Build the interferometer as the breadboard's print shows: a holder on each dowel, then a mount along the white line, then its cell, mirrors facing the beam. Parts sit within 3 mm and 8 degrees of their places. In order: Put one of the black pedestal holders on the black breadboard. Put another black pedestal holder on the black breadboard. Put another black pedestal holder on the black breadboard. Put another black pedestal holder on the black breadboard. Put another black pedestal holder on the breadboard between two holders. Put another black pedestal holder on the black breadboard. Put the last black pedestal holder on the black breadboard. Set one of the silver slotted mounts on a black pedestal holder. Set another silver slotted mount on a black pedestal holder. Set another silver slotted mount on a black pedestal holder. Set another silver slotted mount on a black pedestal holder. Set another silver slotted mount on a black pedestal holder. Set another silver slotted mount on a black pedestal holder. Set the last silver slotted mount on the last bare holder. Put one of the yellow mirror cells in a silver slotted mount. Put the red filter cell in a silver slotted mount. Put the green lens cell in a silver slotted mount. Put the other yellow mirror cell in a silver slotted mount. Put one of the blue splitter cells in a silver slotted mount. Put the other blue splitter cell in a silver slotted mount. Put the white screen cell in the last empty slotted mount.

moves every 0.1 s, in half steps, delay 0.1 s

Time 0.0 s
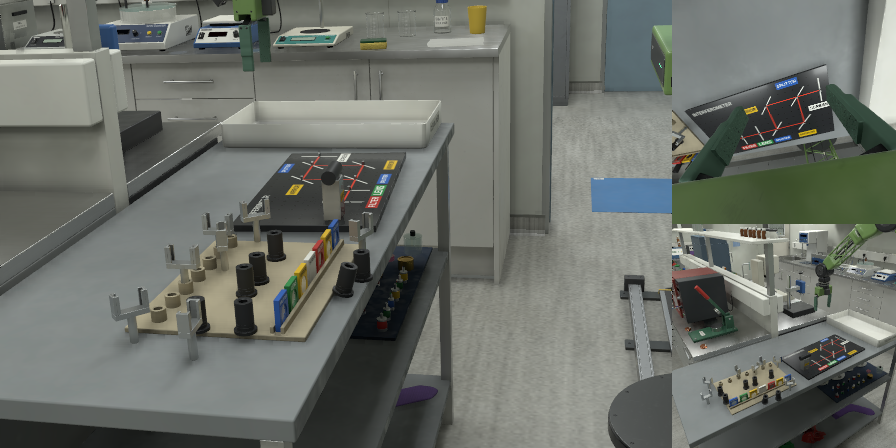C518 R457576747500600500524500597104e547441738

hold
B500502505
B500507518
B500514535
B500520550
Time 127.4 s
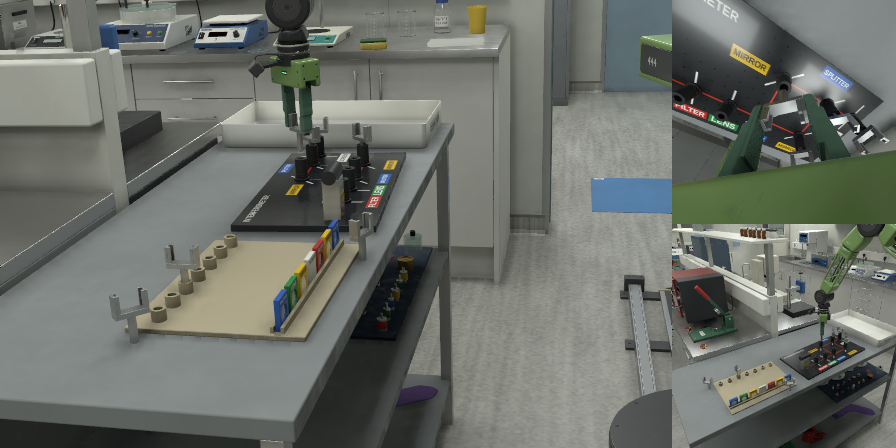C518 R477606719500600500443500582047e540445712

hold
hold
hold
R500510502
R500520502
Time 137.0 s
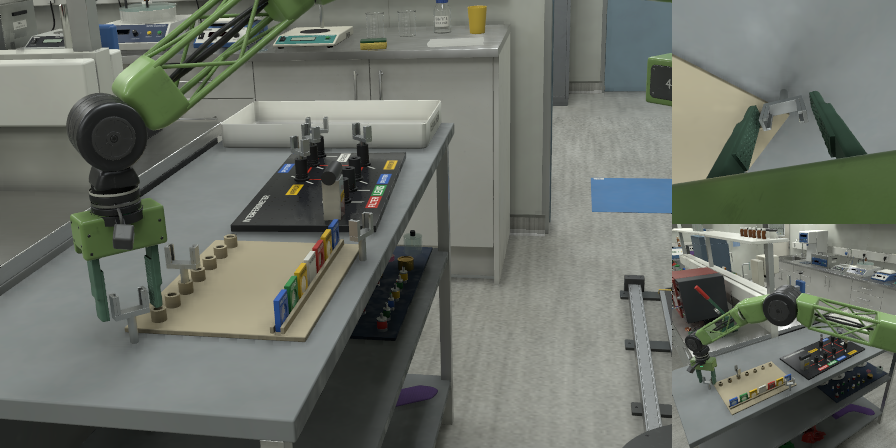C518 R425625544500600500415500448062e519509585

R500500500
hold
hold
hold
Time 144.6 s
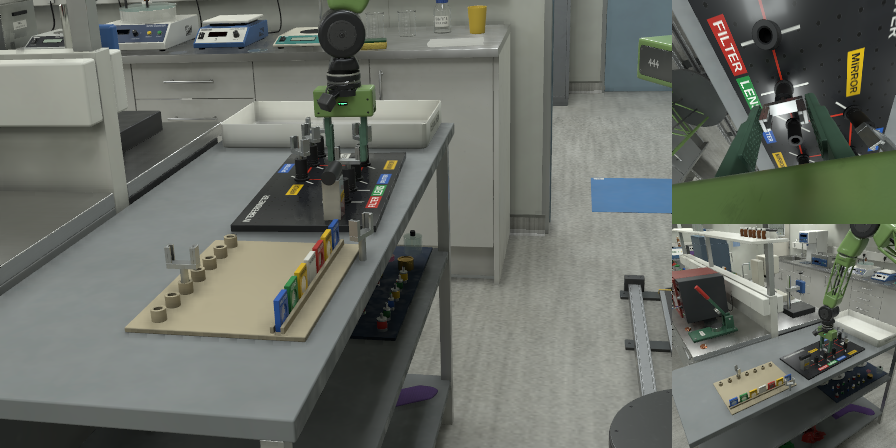C518 R501617695500600500402500518057e539445695

hold
hold
hold
hold
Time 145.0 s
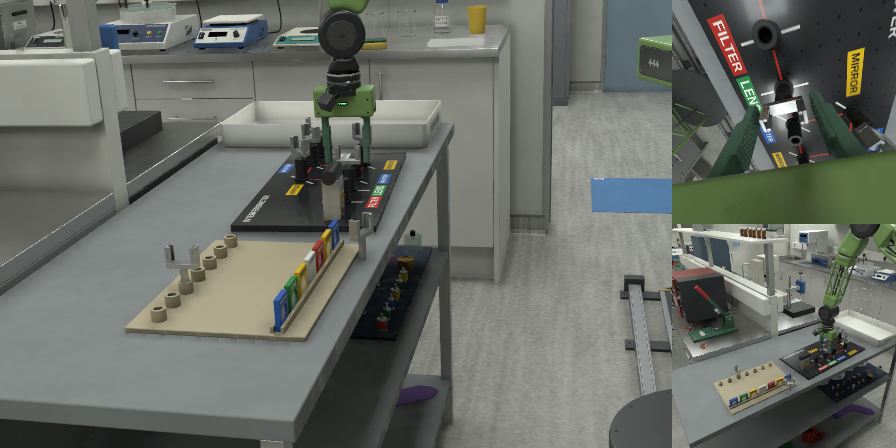C518 R501617695500600500402500518062e539445695

R500480500
R500460498
R502442490500492500500
R500440476500484500500
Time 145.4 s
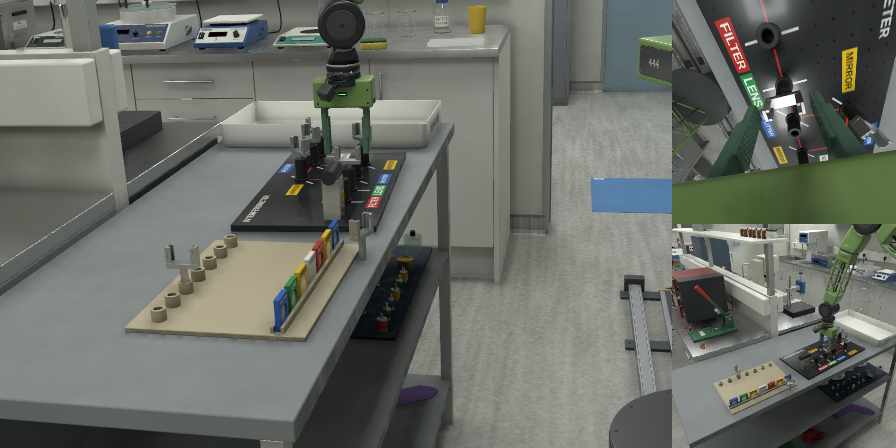C518 R501611695500600500402500517062e542442695

R502450445500476500500
R504466417500468500500
R506482402500464500500
R505490400500464500500
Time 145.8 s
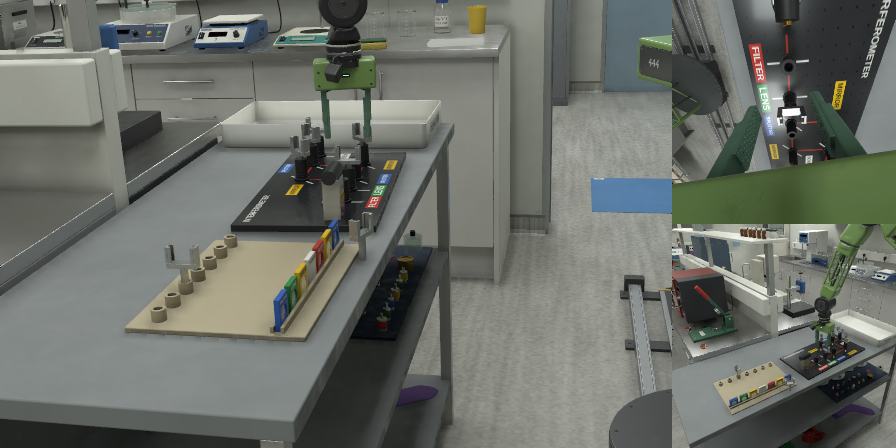C518 R501602681500600500400500497062e548433687

R505496398500464500500
R505500396500464498500
R505500398500464498500
R505500400500462500500
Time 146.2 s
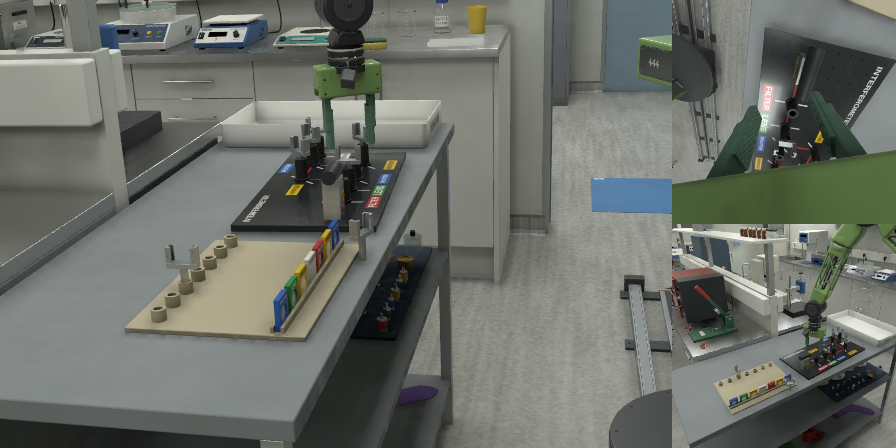C518 R502601659500600500405501469062e551433671

R505500398498462500500
R505500398498464500500
R505502398500464500500
R505506398500464500500
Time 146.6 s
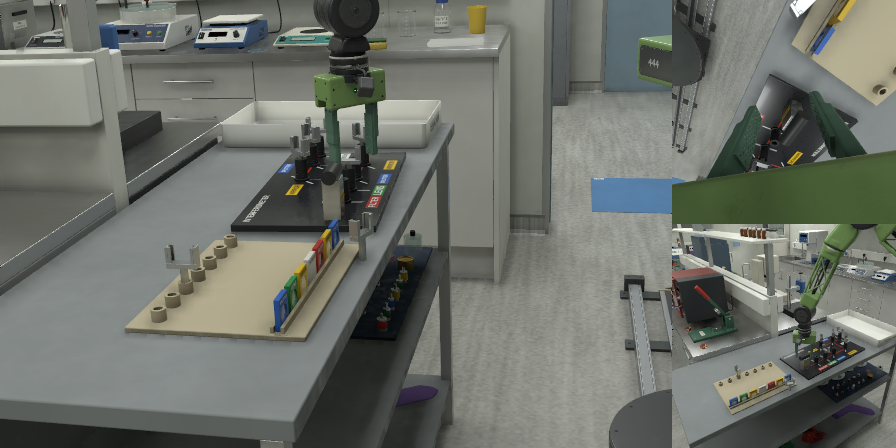C518 R503601636500600500417500444062e553435655

R504514402498466500500
R505522410498466500500
R505532426500470500500
R502538447500476500500
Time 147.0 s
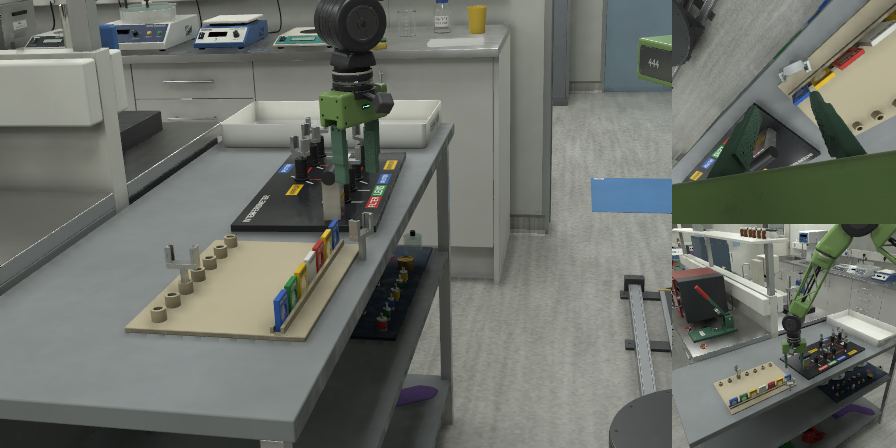C518 R504605616500600500435500424062e555439641

R500536472498482500500
R500530488498488500500
R501518496500494500500
hold
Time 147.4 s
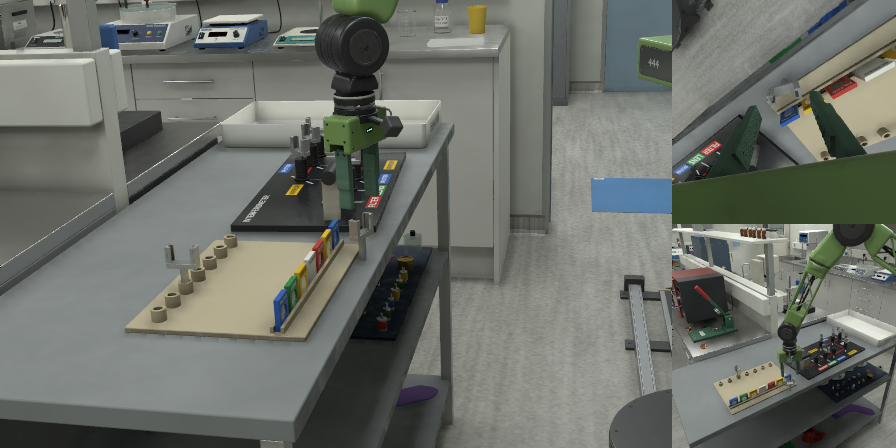C518 R504612610500600500444500417062e553446634

hold
hold
R500518500
R500536500
R500548500
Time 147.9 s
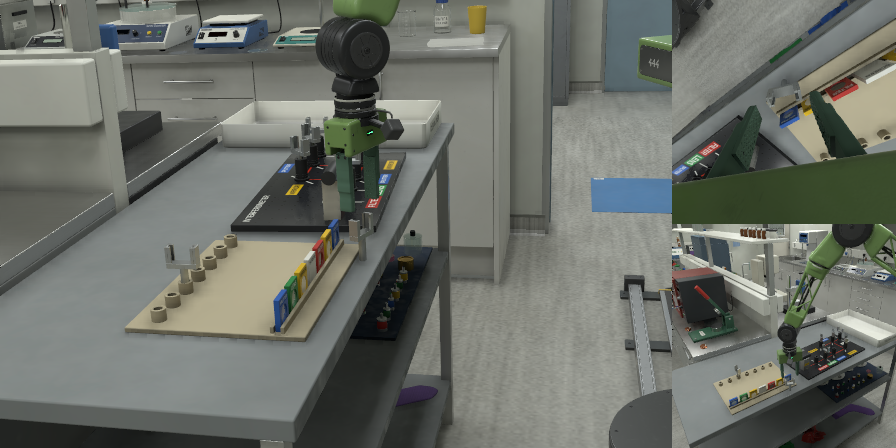C518 R504613610500600500445500417062e552448633

R500546500
R500536500
R500528500
hold
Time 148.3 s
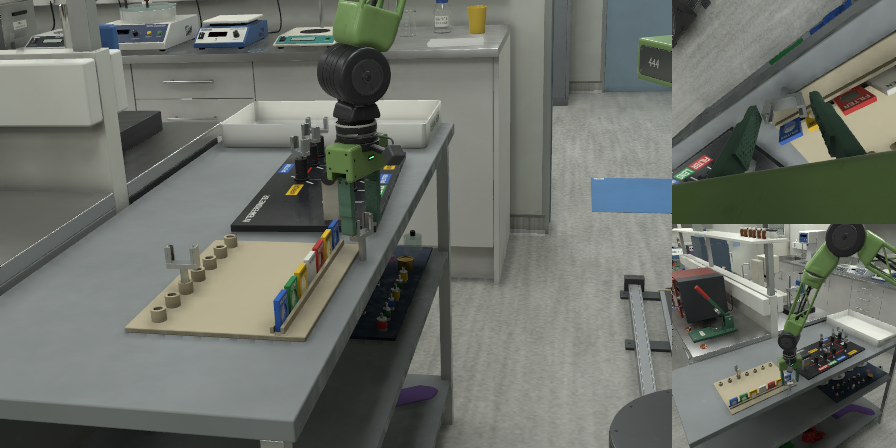C518 R504623610500600500445500417062e548455631

R500504500
R500500500500498500477
hold
hold
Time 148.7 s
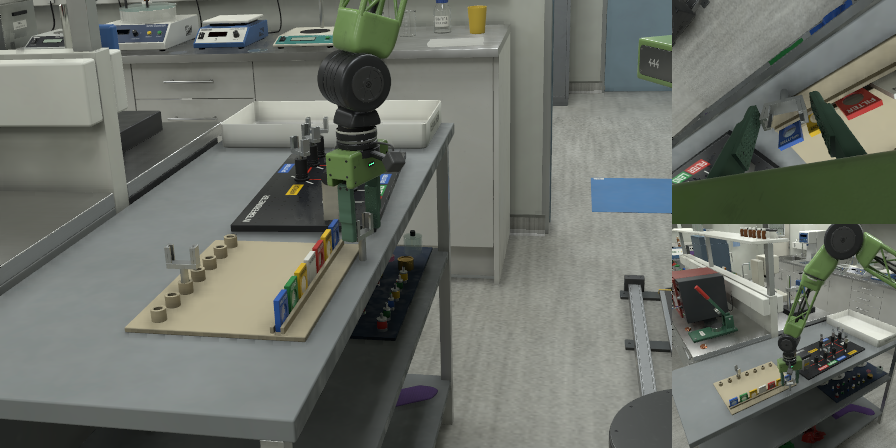C518 R504625610500600500445500416062e547456631

hold
hold
hold
hold
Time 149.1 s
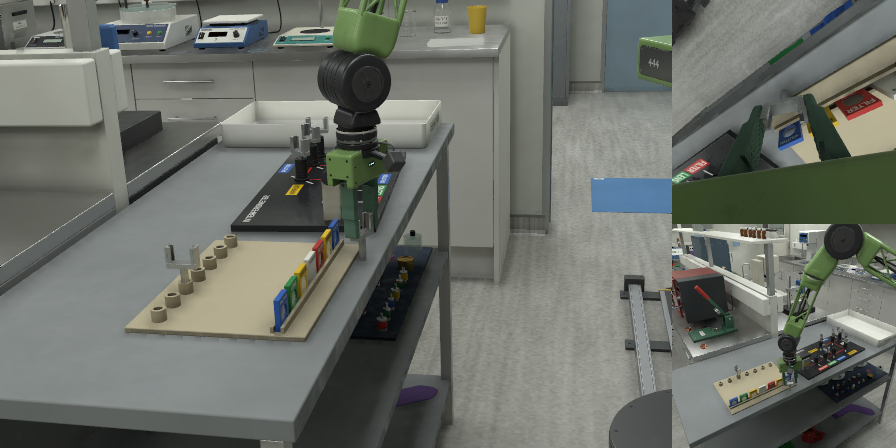C518 R504625610500600500445500416047e548456631

R500500500500500500490
hold
hold
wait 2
R500480500500502500500
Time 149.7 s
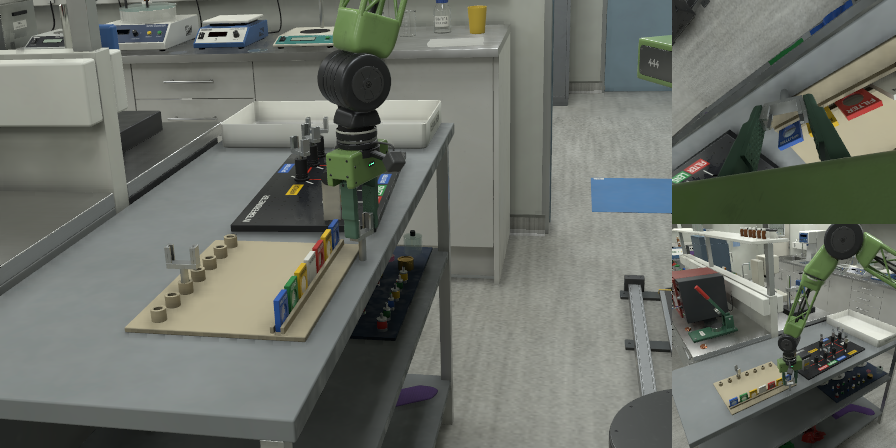C518 R504625610500600500445500416047e548456631

R500458502500504500500
R501436506500508500500
R500424510500510500500
R500414524500516500500
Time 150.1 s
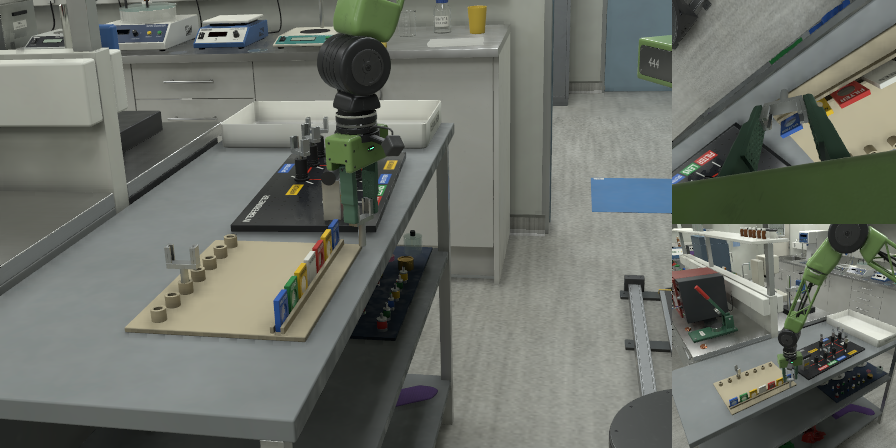C518 R504617610500600500443500418047e551450633

R500410540500524500500
R498428557500530500500
R498454567500536500500
R498476569500538500500
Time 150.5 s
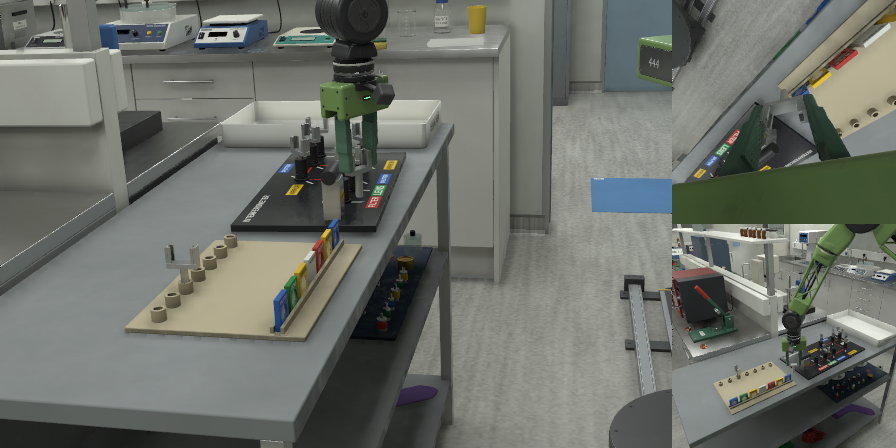C518 R504599619500600500430500429047e558436642

R498490571500536500500
R498498571500536500500
R498500569500538498500
R500500571502538500500
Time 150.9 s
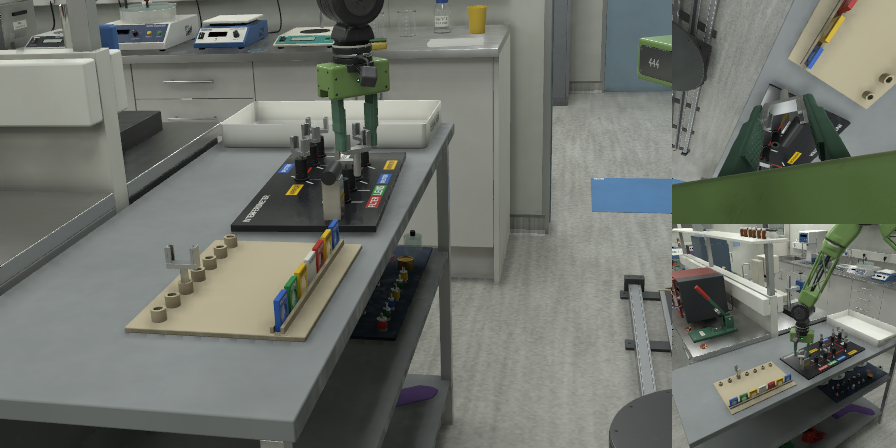C518 R504596634500600500412499452047e557431653

R498500571502536500500
R498500569500536500500
R498500571500536500500
R500500571500536500500
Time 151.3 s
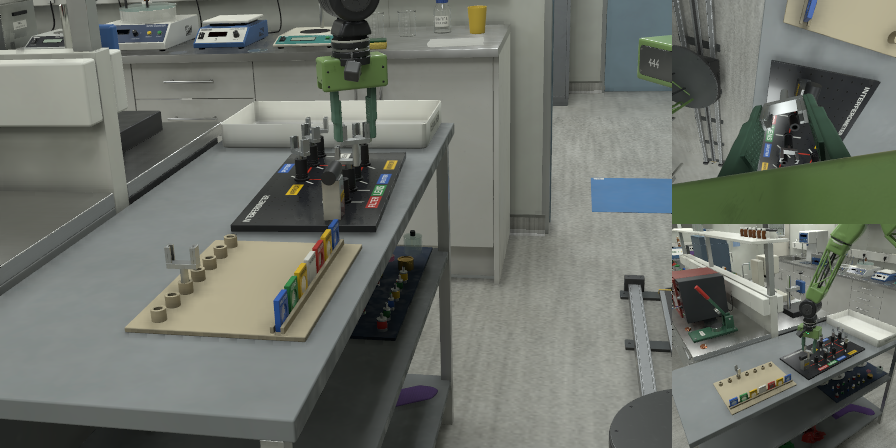C518 R504596648500600500403500475047e555430663

R500500571500538500500
R500500571502538500500
R498498569502536500500
R498498569500536500500
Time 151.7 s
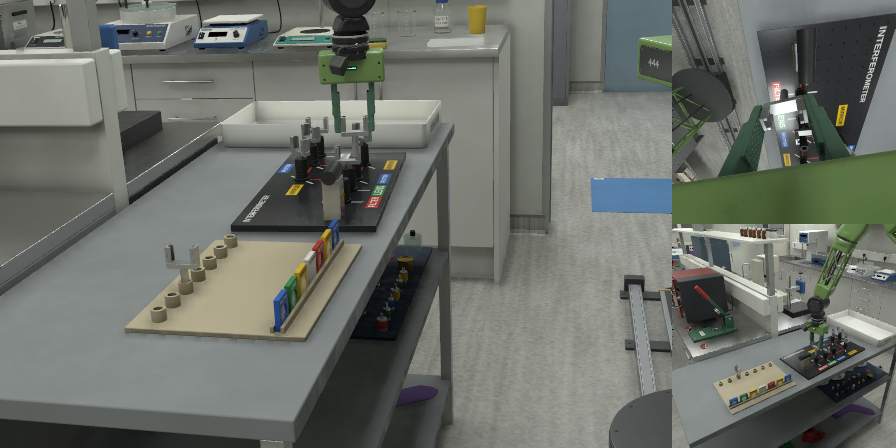C518 R504596665500600500400500507047e554429674

R498500571500536500500
R498500571500536500500
R500500571500538500500
R500500571500538500500
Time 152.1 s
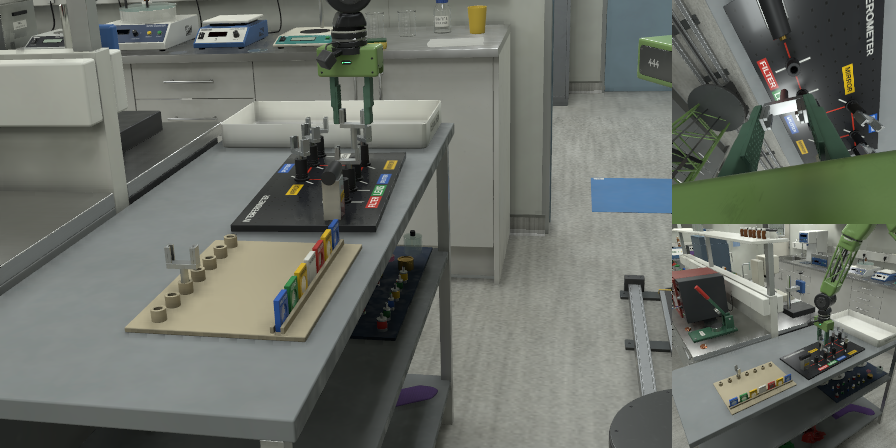C518 R504596681500600500406500534047e553428685

R500500569500536500500
R498500569500536500500
R498502571502536500500
R498508569502536500500
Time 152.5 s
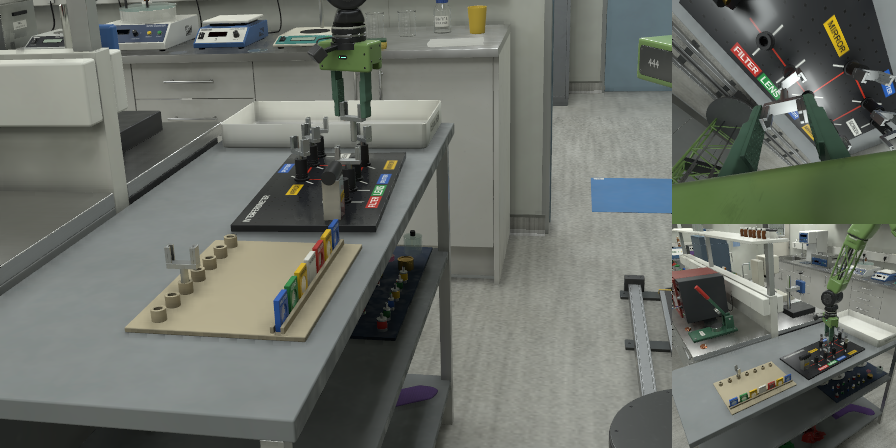C518 R504596696500600500419500559047e553428696

R500514565500534500500
R500526557500530500500
R501534544500524500500
R498538525500514500500
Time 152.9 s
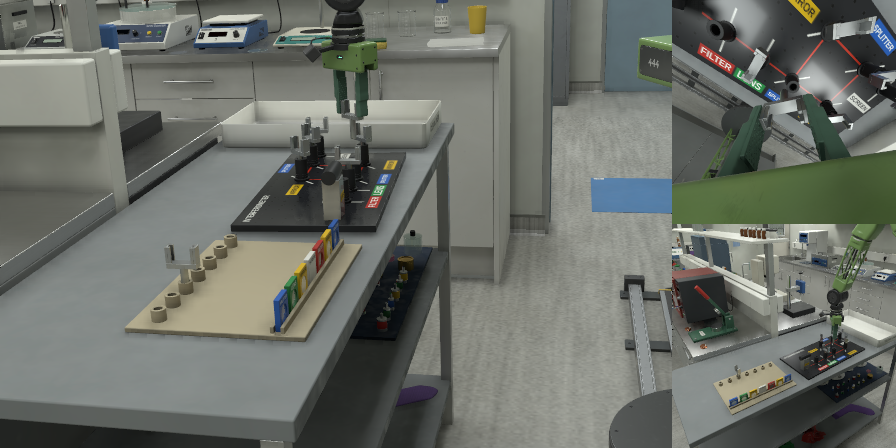C518 R504599710500600500437500578047e551430707

R500532510500508500500
R501518504
hold
hold
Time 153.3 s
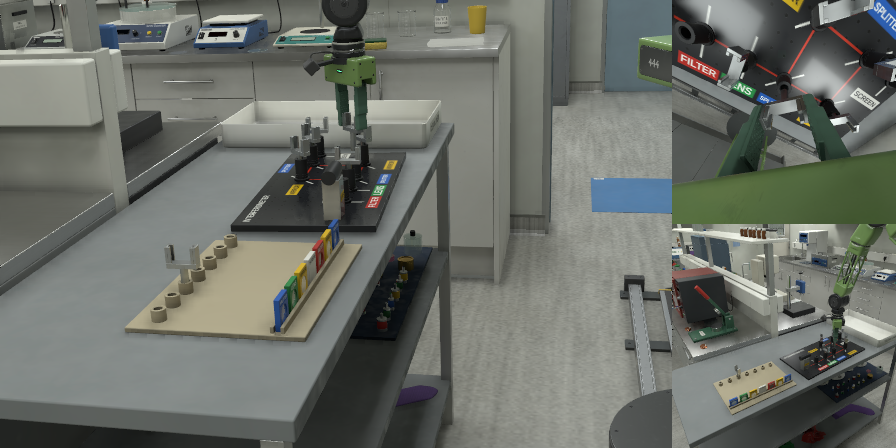C518 R504606714500600500443500582047e547435710

hold
R500510498
R502520498
R500522500
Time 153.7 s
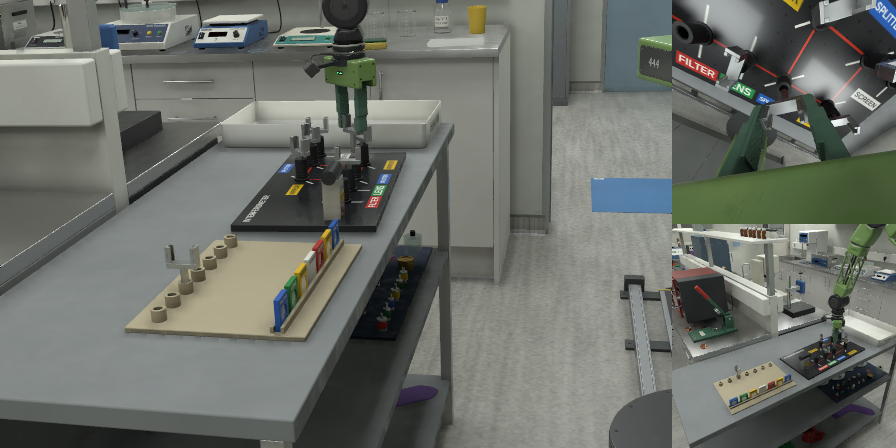C518 R504606714500600500443500582047e547436710

R500518500
R500518500
R500522500
R500524500
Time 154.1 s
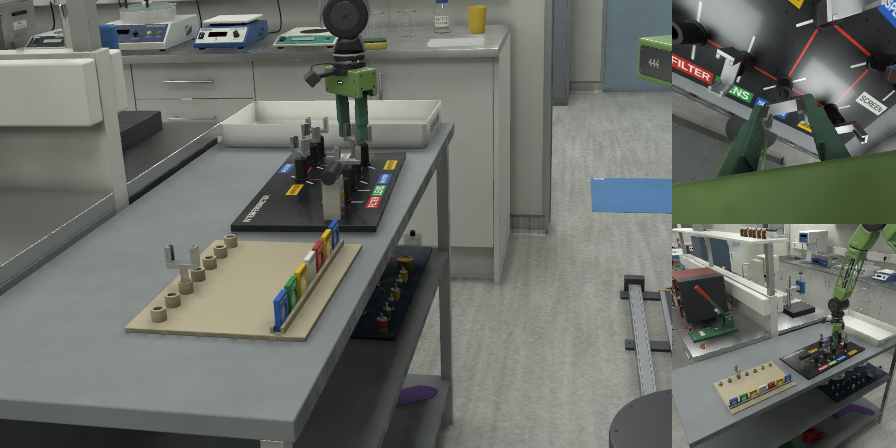C518 R504612714500600500443500582047e544439710

R500524500
R500520500
R500514500
R500506500
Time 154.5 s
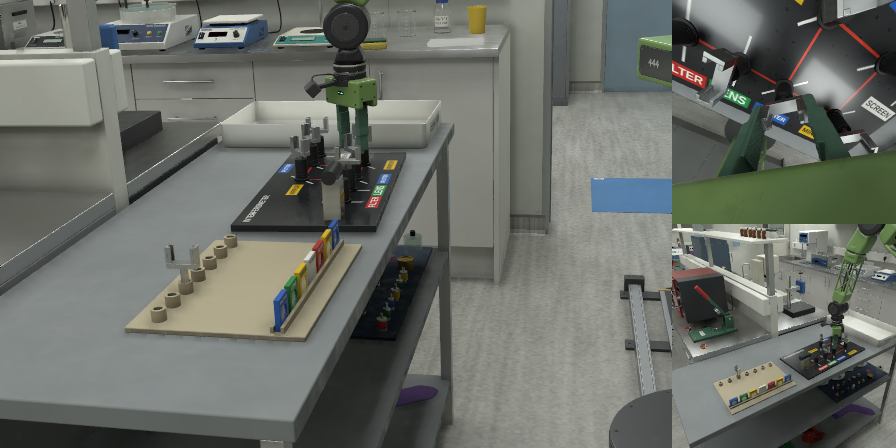C518 R504617714500600500443500582047e541443710

R500502500
hold
hold
R500500500500500500515
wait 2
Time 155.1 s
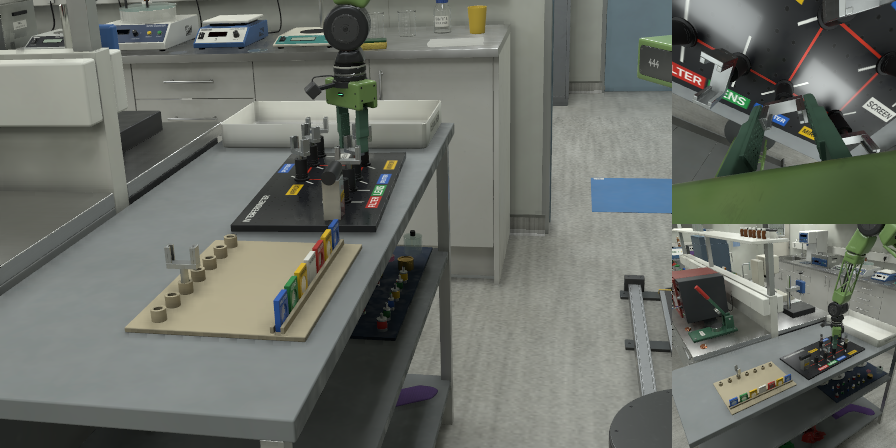C518 R504617714500600500443500582053e541444710

hold
hold
R500500500
hold
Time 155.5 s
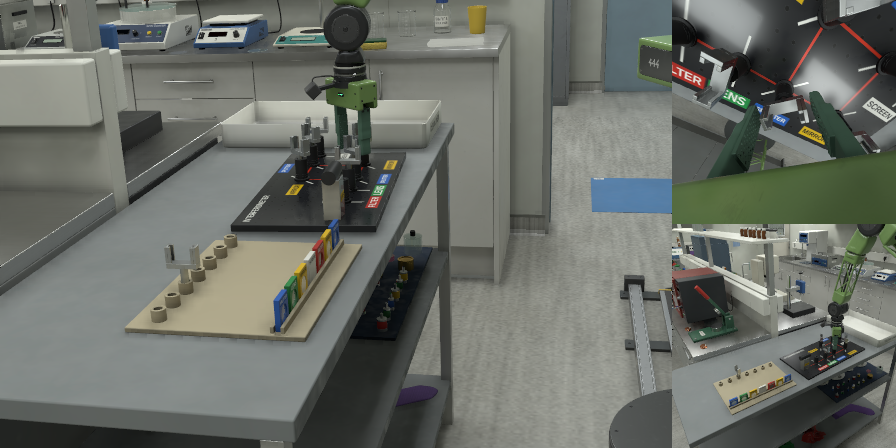C518 R504617714500600500443500582062e541444710

hold
hold
R500480500
R500458500
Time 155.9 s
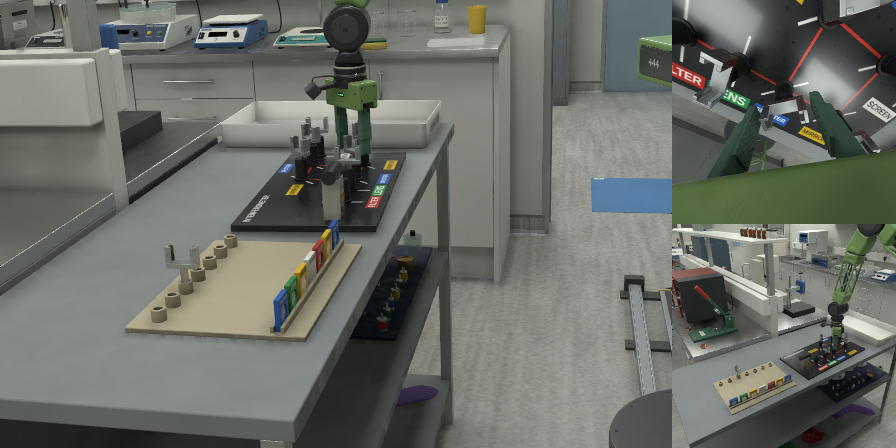C518 R504617714500600500443500582062e541444710

R499436494
R491428483500498500500
R477436455500492500500
R465452426500488500500
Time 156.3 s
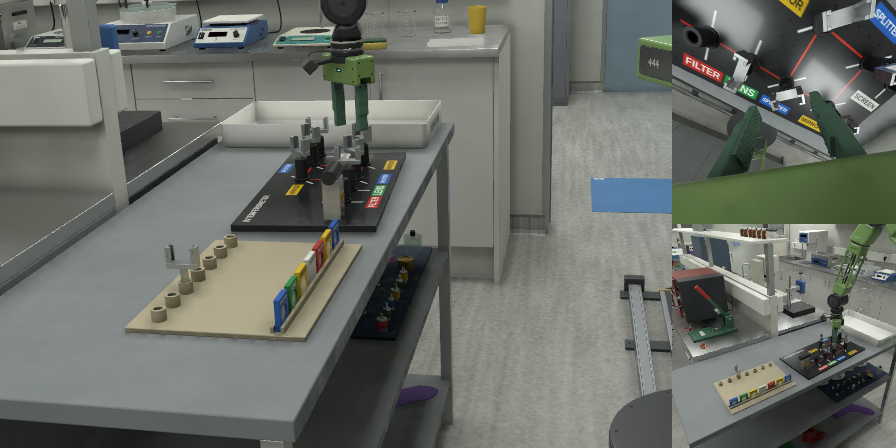C518 R502603711500600500442500581062e547435708

R454476408500486500500
R453490402500486500500
R451498402500486500500
R451500402500484500500
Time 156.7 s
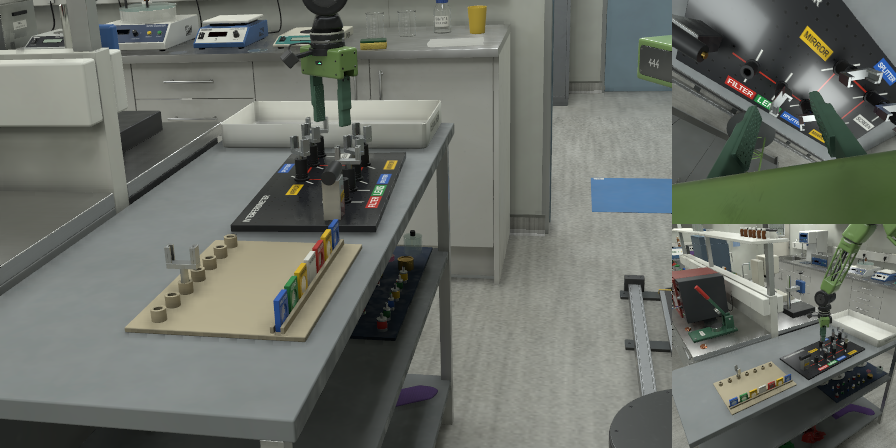C518 R493598691500600500434500575062e549433695

R451502402500484500500
R451502402500486500500
R451500402498486500500
R451500402498484502500
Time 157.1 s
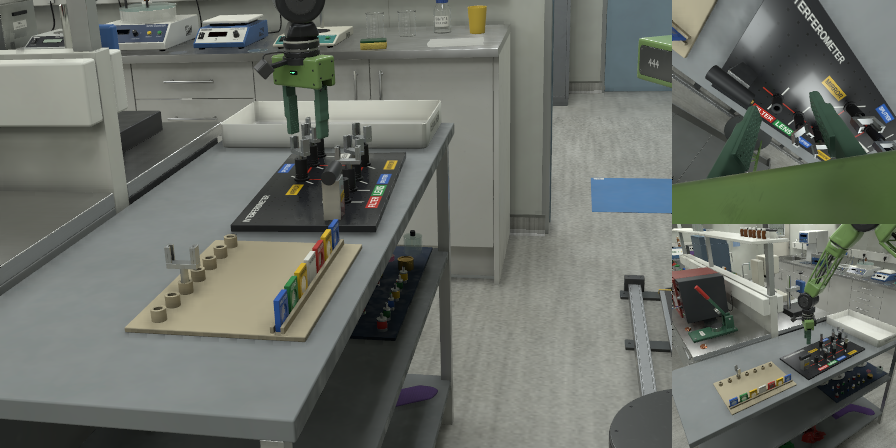C518 R482598670500600500426500567062e546438680

R451500402500484502500
R451500402500484500500
R453500402498486500500
R451502402498486500500
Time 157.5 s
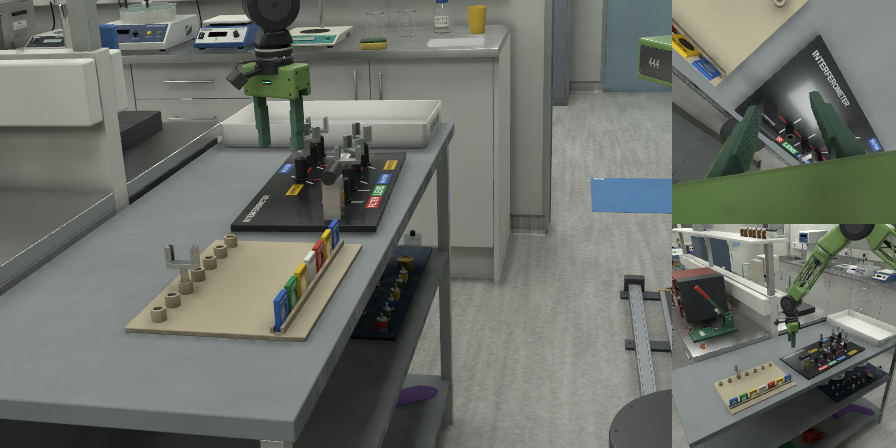C518 R471598648500600500418500557062e543445666

R451500402500484502500
R451502402500484502500
R453500402500486500500
R451500404500486500500
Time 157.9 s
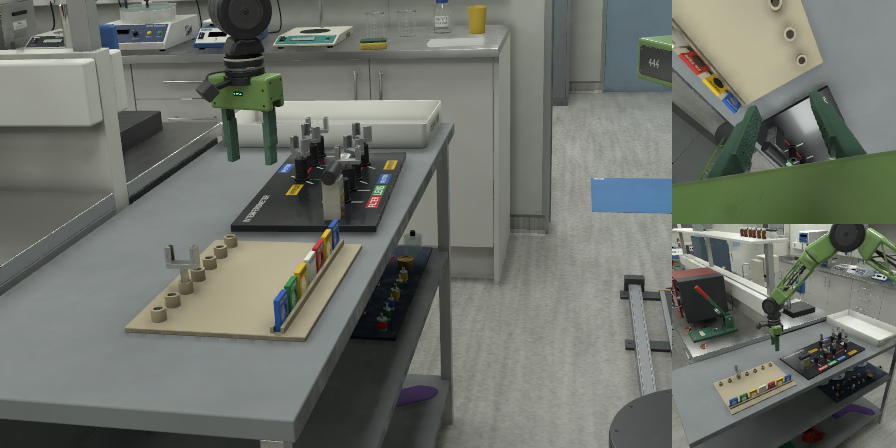C518 R460598627500600500412500548062e540454653

R451500402498484502500
R453500402498484502500
R451502402500486500500
R451504402500486500500
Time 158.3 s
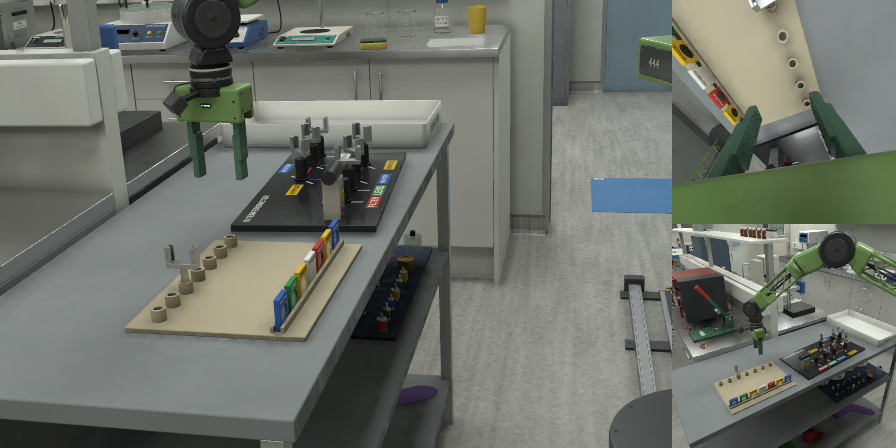C518 R451598608500600500408500538062e538466641

R454512406498486500500
R457520413498486502500
R466538434500488502500
R477550455
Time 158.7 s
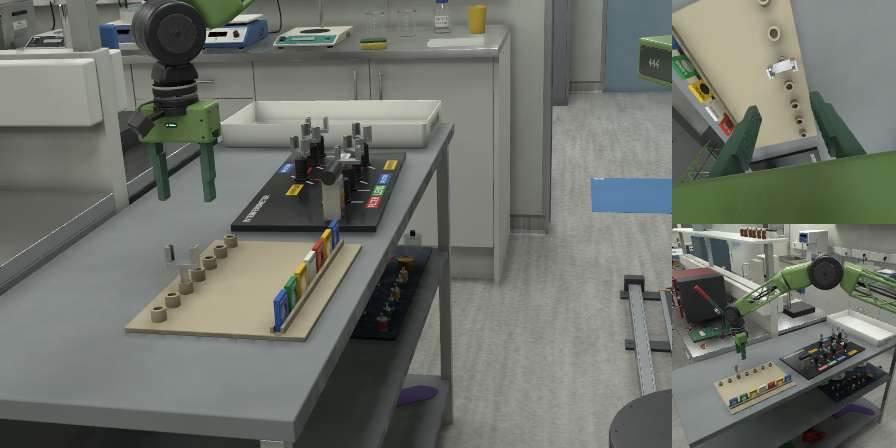C518 R439601586500600500404500527062e534484630

R488546475498496500500
R495536491
R498518498
hold
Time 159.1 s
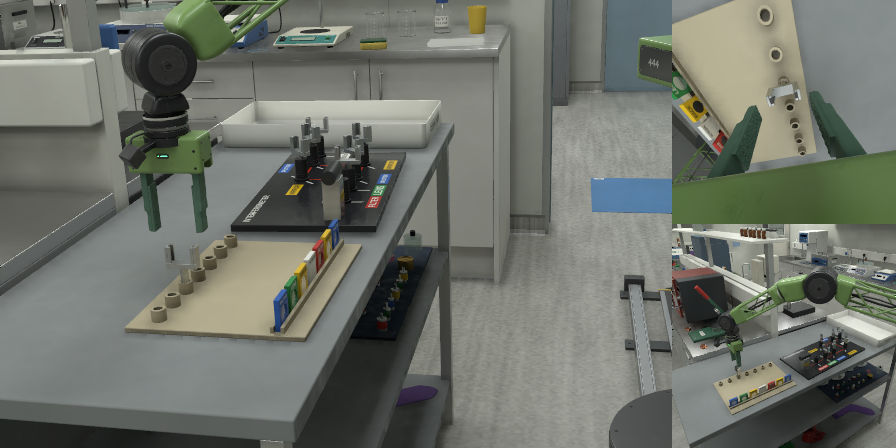C518 R437609581500600500403500524062e532497626

hold
hold
hold
R500518500
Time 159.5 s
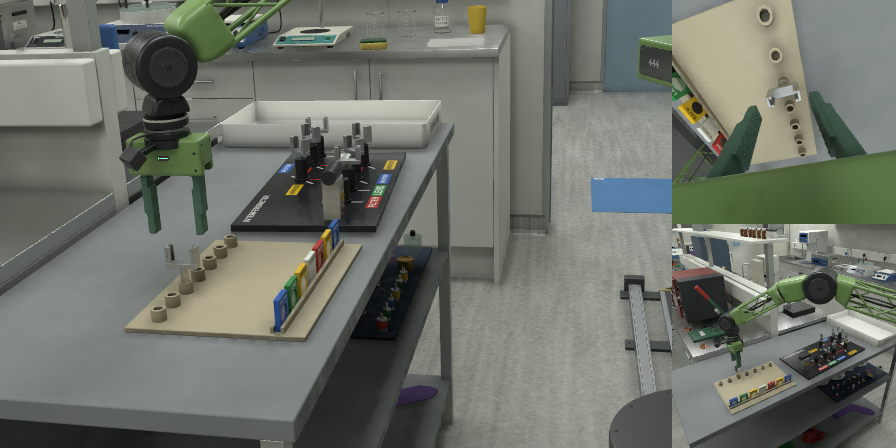C518 R437610581500600500403500524062e531498626

R502536500
R502548500
R500546500
R500538500
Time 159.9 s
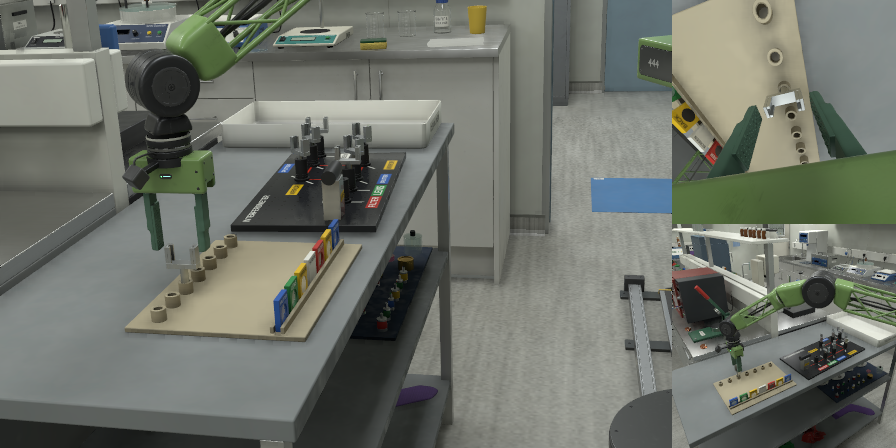C518 R437618581500600500403500524062e531502625

R500528502
R500512502
hold
R500500498500498500477
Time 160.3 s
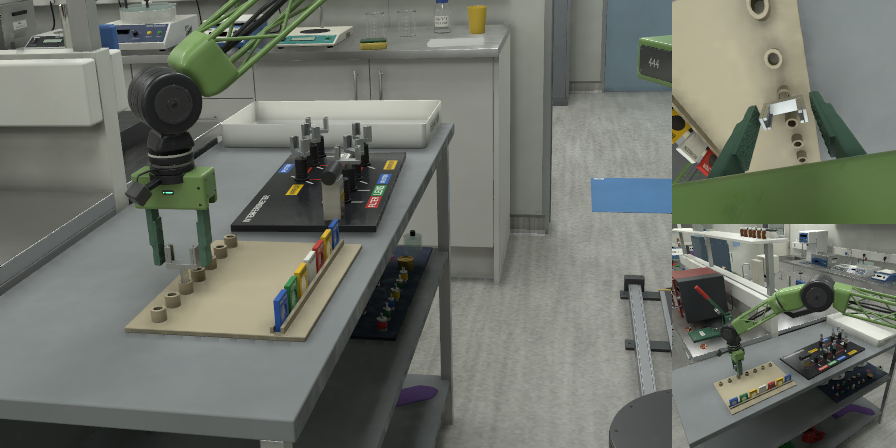C518 R437623581500600500403500524062e530506625

hold
R500500500
hold
hold
